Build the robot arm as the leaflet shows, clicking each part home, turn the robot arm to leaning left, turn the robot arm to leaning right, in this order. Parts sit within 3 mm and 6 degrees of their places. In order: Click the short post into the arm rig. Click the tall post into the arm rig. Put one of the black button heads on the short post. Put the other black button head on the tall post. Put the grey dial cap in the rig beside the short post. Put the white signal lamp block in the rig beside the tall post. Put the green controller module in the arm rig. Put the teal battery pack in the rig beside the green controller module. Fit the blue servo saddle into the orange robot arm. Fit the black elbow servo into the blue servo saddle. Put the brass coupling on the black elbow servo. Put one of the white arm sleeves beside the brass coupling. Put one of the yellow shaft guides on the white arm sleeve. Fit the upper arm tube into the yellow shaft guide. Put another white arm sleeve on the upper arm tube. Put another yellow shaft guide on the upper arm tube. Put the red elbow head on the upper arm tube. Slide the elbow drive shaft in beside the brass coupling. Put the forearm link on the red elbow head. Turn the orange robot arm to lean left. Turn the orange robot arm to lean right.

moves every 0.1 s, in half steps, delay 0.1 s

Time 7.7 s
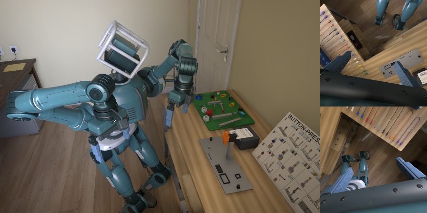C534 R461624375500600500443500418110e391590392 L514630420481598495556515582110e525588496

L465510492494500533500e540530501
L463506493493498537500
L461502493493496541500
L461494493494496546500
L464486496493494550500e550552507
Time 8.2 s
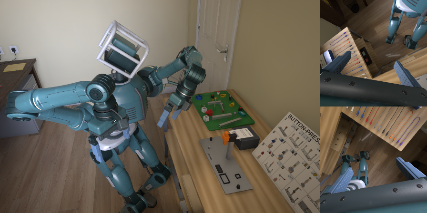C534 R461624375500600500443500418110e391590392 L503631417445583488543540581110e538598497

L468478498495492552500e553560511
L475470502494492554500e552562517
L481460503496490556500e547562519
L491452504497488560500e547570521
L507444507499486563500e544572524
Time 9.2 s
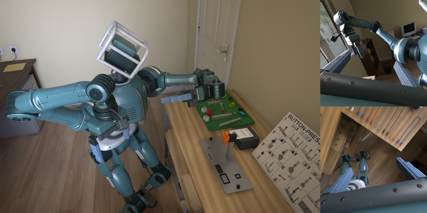C534 R461624375500600500443500418110e391591392 L507607421406492466467549580110e560633510

L602454534510484569500e514588555
L613464540510484569500e507588562
L622476546512484569500e500588569
L629490554512484567500e493582572
L629500560513486565500e486574579
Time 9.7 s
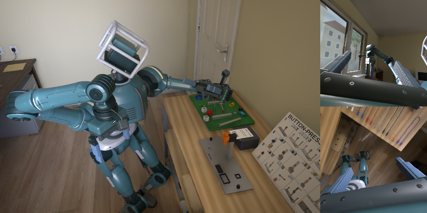C534 R461624374500600500443500418110e391590392 L541597434441440447433502574110e563661531

L625512563513488563500e480566580
L622524567515488564500e473560585
L613536571515490562500e468550586
L601542571516490558500e464538587
L589550569518492558500e458532586
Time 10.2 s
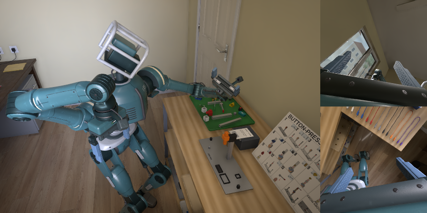C534 R461624375500600500443500418110e391591392 L570603451484427434437456564110e557674549

L572554564519496554500e457522582
L557560557519498552500
L544562551517500552500
L531560544516502550500
L523556543512504547500
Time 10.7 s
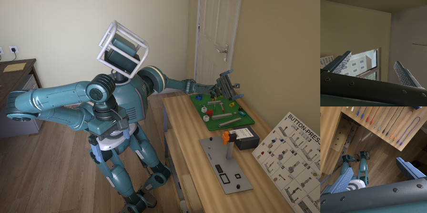C534 R461624375500600500443500418110e391590392 L587621469523443421472418550110e543678575

L519550542506506546500
L519544544500506545500
L518536546497506542500
L518530548493506541500
L518526548491504541500
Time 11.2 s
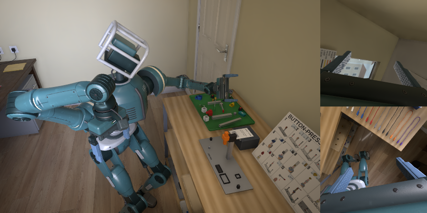C534 R461624375500600500443500418110e391590392 L592632480538456419508414550110e535676586

L518526546489504539500
L516524546489504539500
L516524546491502539500
L520528546495500542500
L524534549496498546500
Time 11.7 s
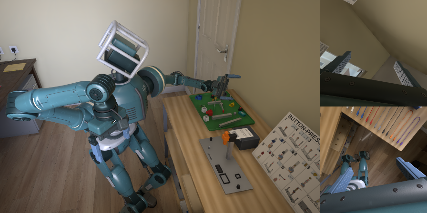C534 R461624375500600500443500418110e391590392 L597640494552468421543430557110e524673596

L525542555497494550500e460508517
L527548564501488551500
L527550574503484551500e456508517
L526552584503480553500e456502517
L522554591501474551500e455504514
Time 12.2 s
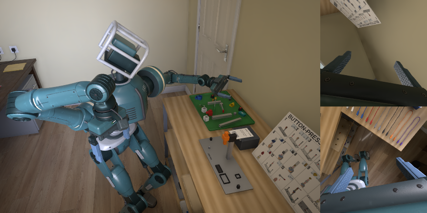C534 R461624375500600500443500418110e391591392 L604653512570498428564458564110e512674601

L515554600501468549500e453504512
L508550605500466547500e453502512
L501544608498464544500e455498512
L493540606499462540500e460496509
L487534605500462536500e459490511
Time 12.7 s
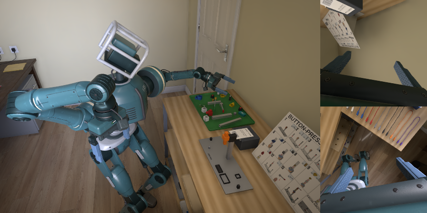C534 R461624375500600500443500418110e391591392 L605665538582528450555483582110e501674604

L481528604498462534500e464484510
L476524601499460530500e464488508
L473518593499462526500e468488507
L470512586498464522500e468486507
L469508582498466520500e473486505
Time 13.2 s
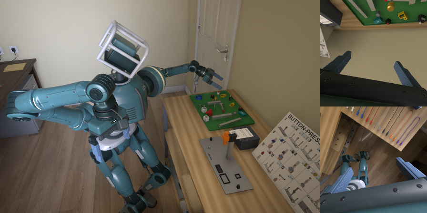C534 R461624375500600500443500418110e391590392 L599671565583552480525497597110e491671606

L469504572499468518500e479488504
L470502566500470514500e479488504
L472500556500474512500e479488504
L473500548500476510500e483488503
L476498540499480508500e486490501
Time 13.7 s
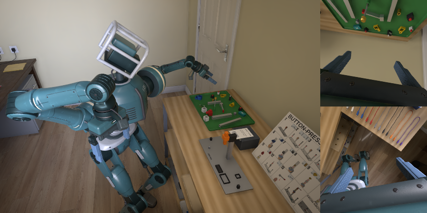C534 R461624375500600500443500418110e391591392 L590672584577563502498500600110e484668607

L480498531499484506500e487492502
L484498523501488504500
L489498516501492504500
L495498507500496502500
L500500502500498500500
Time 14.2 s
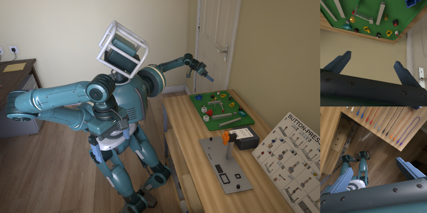C534 R461624375500600500443500418110e391590392 L585671591573567511486500599110e481666608

hold
hold
L500504500500500500460
L500526500500500500460e496528491
L500554502500500500460e494560479
L500580500500500500460e490582466
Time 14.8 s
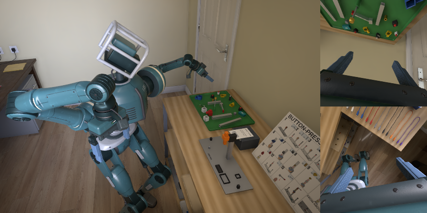C534 R461624375500600500443500418110e391590392 L585675591573567511485500599091e480672606

L498598500500500500460e484596450
L498606498500500500460e477586447
L500608498500500500464e471560456
L500602500
L498598500
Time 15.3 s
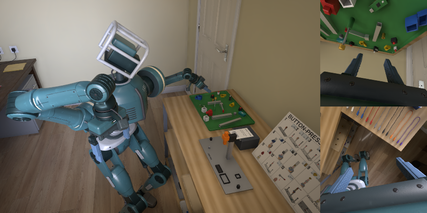C534 R461624375500600500443500418110e392591392 L585703591574567511485500599046e474692594

L498580500
L498558500
L498532500
L500510500
hold
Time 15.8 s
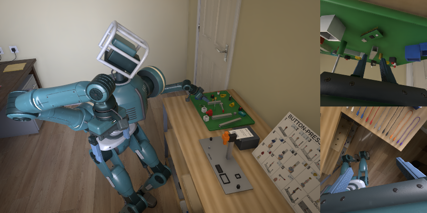C534 R461624375500600500443500418110e392591392 L585719591574567512485500599033e471696589

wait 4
L500498502
hold
hold
hold
L512516500498500500500
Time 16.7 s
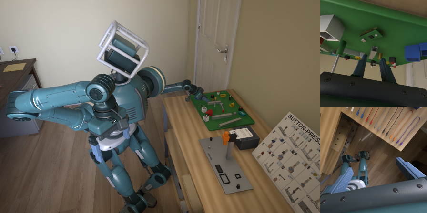C534 R461624375500600500443500418110e392591392 L585719591574567512485500599033e471696589

L526530503498502502500
L528528503
L522522502
L518516501
L514512502
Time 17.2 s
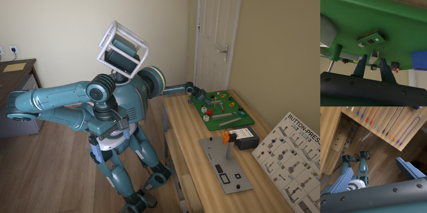C534 R461624375500600500443500418110e392591392 L591724592573567510486501599033e476697589

L508508501
hold
hold
L500500500500500500467
hold
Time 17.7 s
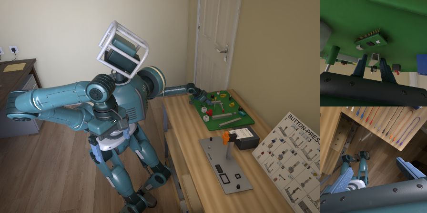C534 R461624375500600500443500418110e392591392 L592726592573567510486501599033e477698589

hold
hold
hold
hold
L500496500
L500480500
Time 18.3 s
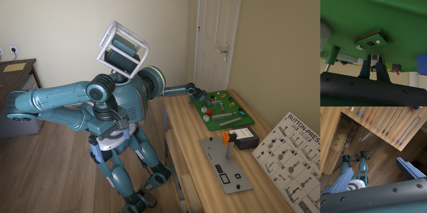C534 R461624375500600500443500418110e392591392 L592726592573567510486501599015e477698589

L500462500
L500454500
L500454500
L500472500
L500492500
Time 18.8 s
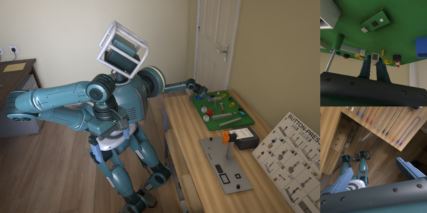C534 R461624375500600500443500418110e392591392 L593716592573567510486501599015e479695592

hold
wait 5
L490494488499494506500
L480484476498486512500
L474474465497480518500
L469472458494476523500e539490511
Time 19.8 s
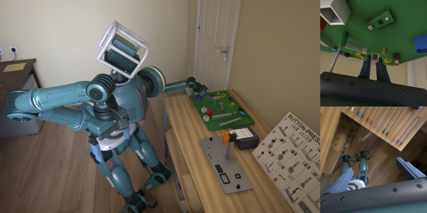C534 R461624375500600500443500418110e392591392 L590714589570571513481501598015e480695592

L465470455491474525500
L463468455491474525500
L462468453490474525500
L464470453488474524500e563474513
L466470453488474524500e563454525
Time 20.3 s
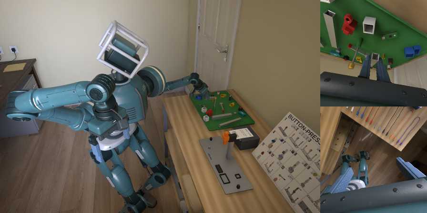C534 R461624375500600500443500418110e391590392 L580705576546586522456501590015e496691595

L464470453488474524500e560444527
L464470451486474522500e557442522
L467472447484474522500e553440520
L469476446482474521500e550436517
L472480442482474521500e547440512
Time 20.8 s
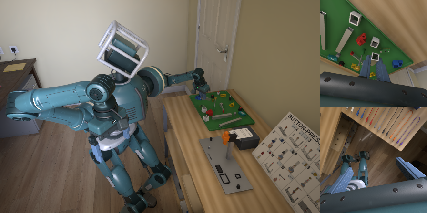C534 R461624375500600500443500418110e391590392 L570697562522596519435500576015e511675601

L474486440480474519500e539444507
L479488437478474518500e536444504
L483492434478474518500e534450502
L486496432477474516500e529464497
L490500433477474514500
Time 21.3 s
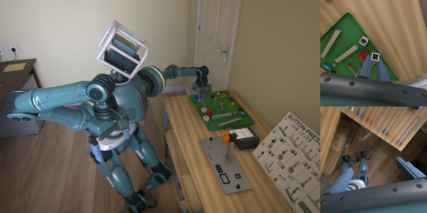C534 R461624375500600500443500418110e391590392 L564694547504600506419500559015e520663602

L494502432477474512500
L498502431476474512500
L502504431474474512500
L508504434474474510500
L510506433474474508500
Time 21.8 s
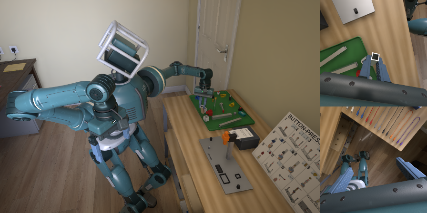C534 R461624375500600500443500418110e391590392 L563694527492598481406499535015e528656599

L514508433473474505500
L518508434473474505500
L520508434473474503500
L522508435473474503500
L523508437471474501500
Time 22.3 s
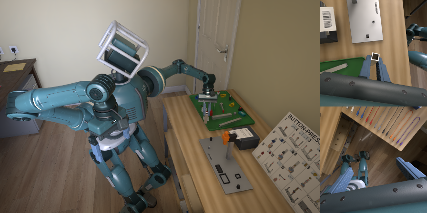C534 R461624375500600500443500418110e391590392 L567697509495590457401499511015e532651597

L523508437472472499500
L521508437474474499500
L521508441474476497500
L517508452478480496500
L512506466484486497500
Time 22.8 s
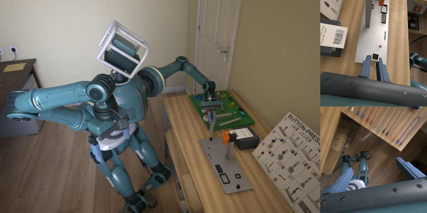C534 R461624374500600500443500418110e391590392 L573699494506579439401499489015e536645594

L507502481492492499500
hold
L500498500498500498500
hold
hold
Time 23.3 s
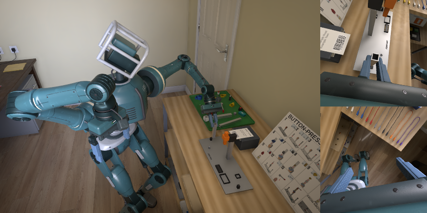C534 R461624375500600500443500418110e391590392 L574700490512574434402499482015e537642593

hold
hold
L495504505
L488506510502500500500
L488508510
L490510508
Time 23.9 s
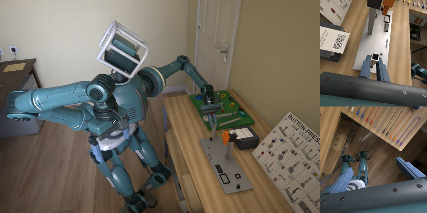C534 R461624375500600500443500418110e391590392 L573701491512574434402500482015e536645595

L495510505502500500500
L498508502
hold
hold
hold
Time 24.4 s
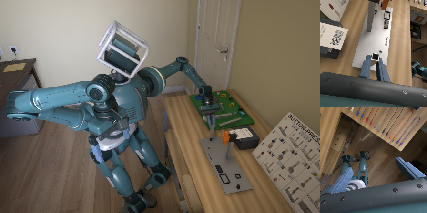C534 R461624375500600500443500418110e391590392 L572703492512575435402500482015e535646595

L500500500498500498500
L500502500
L500504500
L500506500
L500508500
L500508500
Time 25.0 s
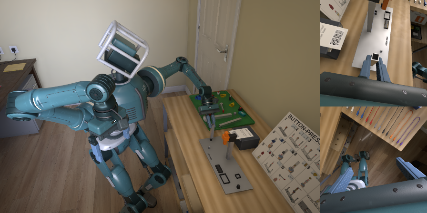C534 R461624375500600500443500418110e391590392 L572703492512574434402500482015e535646595

hold
hold
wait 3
L502498498
hold
hold
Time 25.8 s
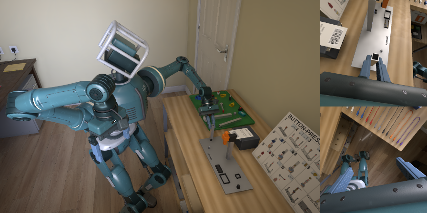C534 R461624375500600500443500418110e391590392 L572704492512575434402500482015e535646595

L502506500
L502512500
L500516500
L500518500
L500518498
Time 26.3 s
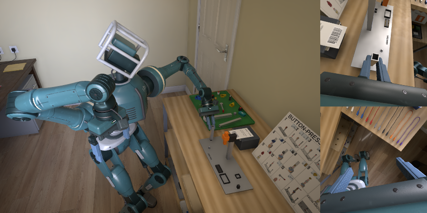C534 R461624375500600500443500418110e391590392 L572707492512575434402500482015e536644594

L500518498502500500500
L500522498
L500528498502500500500
L502528500
hold
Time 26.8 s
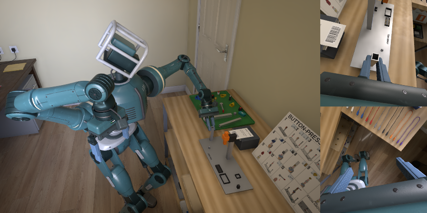C534 R461623375500600500443500418110e391590392 L571708491513574434402501482015e538643593

hold
L502530500
L502532498
L502532500508500501500
L502530500
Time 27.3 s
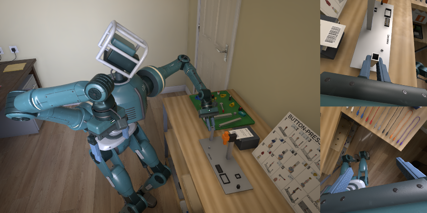C534 R461624375500600500443500418110e391590392 L571709491513574434402501482016e538642593

hold
hold
L502532500
L502534500
hold
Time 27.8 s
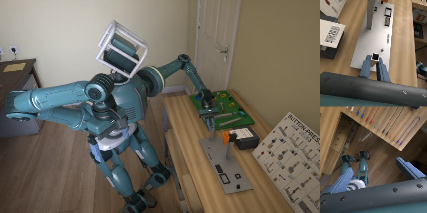C534 R461623375500600500443500418110e391590392 L572709491513574434402501482015e538642592

hold
hold
hold
L501514504504498503500
L501504504502498502500
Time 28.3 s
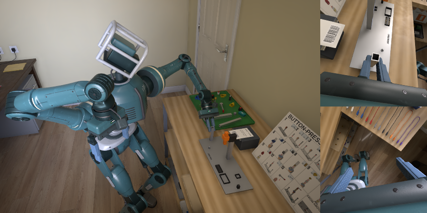C534 R461624375500600500443500418110e391590392 L572709491513574434402501482015e539641592

L501498504502500500500
L500496502
hold
hold
L502496502502500498510
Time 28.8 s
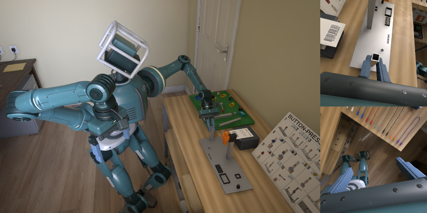C534 R461624374500600500443500418110e391590392 L572709491512574434402500482015e537643593

hold
hold
hold
L497494506
L495482515498500500500
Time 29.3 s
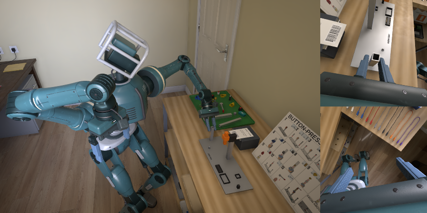C534 R461624374500600500443500418110e391590392 L572709492513575435402501482025e537643593

L495468528
L493458537e442572528
L494444533
L497428518
L499420504
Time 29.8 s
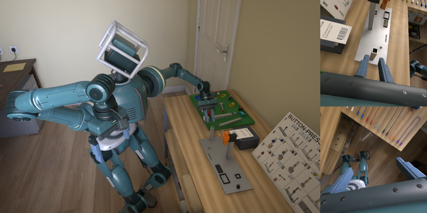C534 R461624375500600500443500418110e391590392 L570694499513574433402501482025e524660600

L500424498
L500446498
L500476500
L500496500
hold
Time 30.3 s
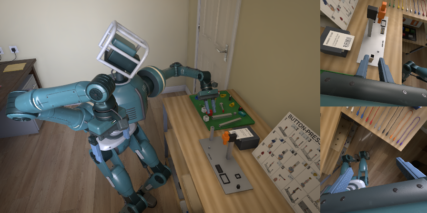C534 R461624375500600500443500418110e392590392 L570683499513574434402501482025e526659599

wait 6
L504500499500500498500
L511498496499502492500
L518494493499504486500
L526490490498504479500
L532488490497506471500
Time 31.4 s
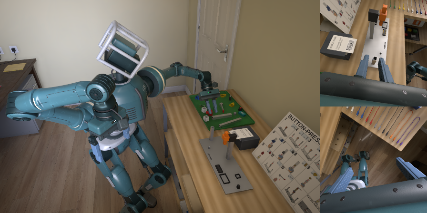C534 R461624375500600500443500418110e391590392 L574681498518572433402510484025e527657599

L539482487496508465500e505508495
L546476484497508459500e507508495
L550470483496510453500e510502492
L550464483499512447500e509502494
L550456481501514439500e509502494
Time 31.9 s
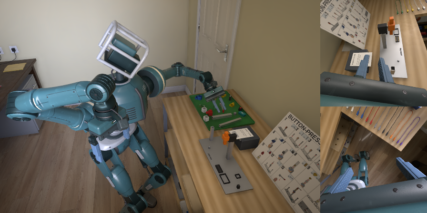C534 R461624375500600500443500418110e391591392 L587674494539558429413549493025e530658597

L551448477502516431500e512500492
L547438476503518425500e512500490
L539430474506518420500e512498492
L531426473509518416500e511498494
L519420471512520411500e514500488
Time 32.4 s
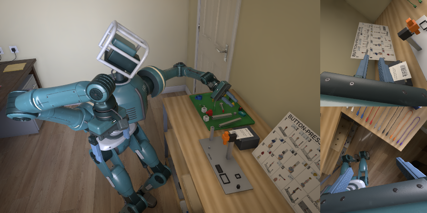C534 R461624375500600500443500418110e391590392 L598657487557526422468594508025e533657595

L505418470515522405500e512498492
L489420470518522400500e512496490
L473424467519522394500e512492492
L456430464522522388500
L441446465524524387500
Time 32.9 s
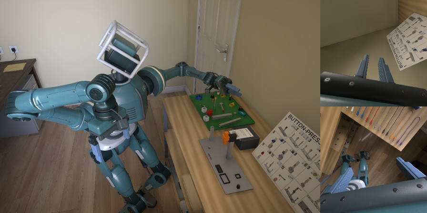C534 R461624375500600500443500418110e391590392 L594636478545488411563575522025e536655593

L429464467525526383500
L420486471528526379500
L413506474528528377500
L412530482528530377500e507488495
L415550489527532373500e507488495
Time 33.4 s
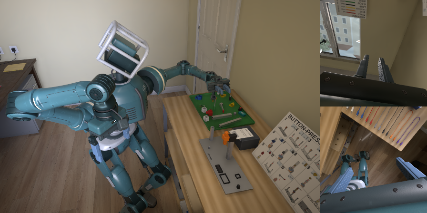C534 R461624375500600500443500418110e391590392 L572634470500487401594467505025e539652591

L421566498525536370500e507488497
L432576506523540374500e509490494
L445580512520544376500e509496494
L460582517518548379500e514494488
L474582522517552381500e514494488
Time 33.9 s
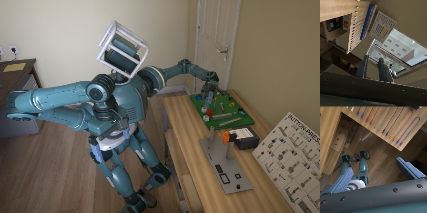C534 R461624375500600500443500418110e391590392 L555654472469529409499405470025e541649589

L489576527516554387500e514492488
L504574533517558391500e512494490
L519568540520560398500e512494490
L531560544525560405500e514486488
L544550547528562410500e514484488
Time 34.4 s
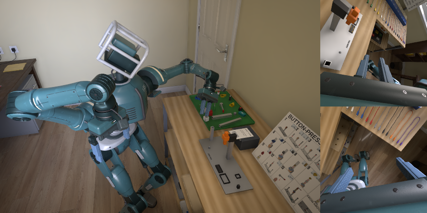C534 R461624375500600500443500418110e391590392 L556672481476570433414452482025e544648587

L554538550531562416500e512488488
Re500500500 L561526556536560423500e510484490
L565514556541556430500e506482491
L567500557542550436500e506482489
Re498500500 L565490556545546443500e505482493
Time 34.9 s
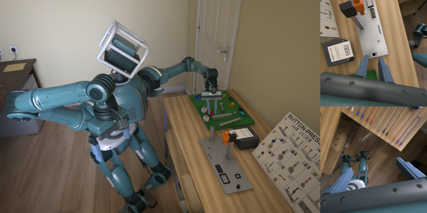C534 R461624375500600500443500418110e391590392 L574680497513595470411524538025e547642584

L563480556546542447500e504480491
L560472553547538456500e503482496
L556464553546532461500e503484492
L550460550545526465500e503484492
L543458546544522469500e500480498
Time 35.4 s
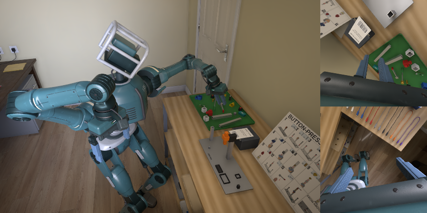C534 R461624375500600500443500418110e391591392 L589671512546589501443529577025e547638583

L535458541541518475500e500480498
L530458538536514478500
L524462535532512481500
L519466530529508485500
L514470525524506488500e498488500
